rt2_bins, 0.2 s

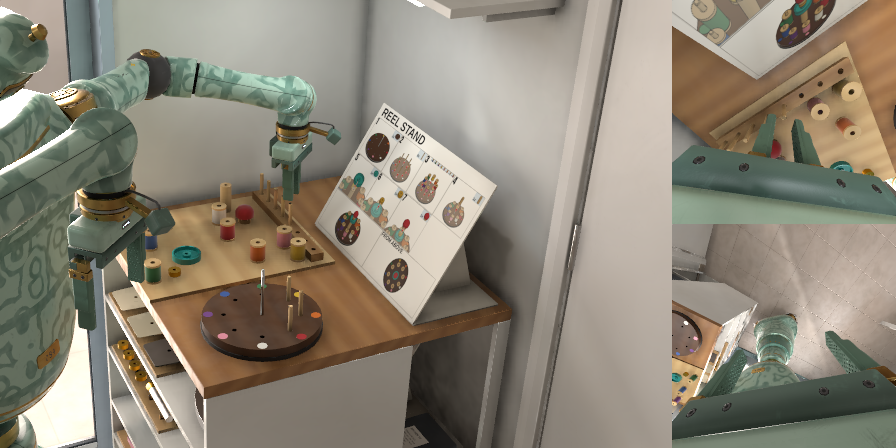R 375 -168 366, 0 0 -100, 0 -100 0, 110. L 287 689 104, 1 0 -100, 0 -100 0, 24. Base. Camera 980 -1145 1086, -27 84 -47, 94 33 5

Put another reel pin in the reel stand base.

0 128 128 128 128 128 128 0 128 128 128 128 128 128 200 128 128 128
